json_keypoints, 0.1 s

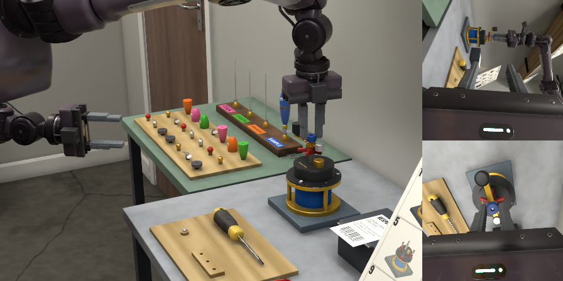R 501 -448 178, 0 0 -100, 82 -57 0, 21. L 297 -79 160, 51 -86 0, 0 0 100, 50. Base. Camera -629 -1207 693, 69 63 -36, 67 -75 -4
{"right": {"points": [500.9, -448.2, 298.4, 484.6, -436.4, 178.3, 518.3, -460.0, 178.4]}, "left": {"points": [235.5, 24.3, 160.2, 296.8, -78.8, 194.8, 296.9, -78.7, 125.1]}, "base": [0.0, 0.0, 0.000]}

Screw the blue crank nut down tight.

{"right": {"points": [501.7, -447.8, 298.2, 496.8, -439.3, 178.1, 507.4, -456.6, 178.2]}, "left": {"points": [235.6, 24.3, 160.0, 297.1, -78.8, 194.7, 297.1, -78.7, 125.0]}, "base": [0.2, -0.1, 0.000]}
